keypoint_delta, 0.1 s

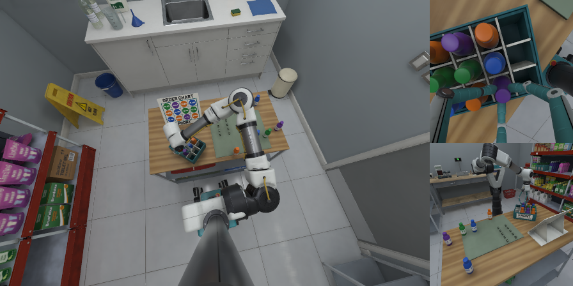R -212 944 316, 1 100 -2, 21 -2 -98, 20, tips 0 -15 199, 16 9 199, -14 8 199. Base. Camera 1854, 0 93 37, 100 0 0

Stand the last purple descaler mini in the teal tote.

R501501500502500487497501514t500501500i498499499m502499499 B500500500
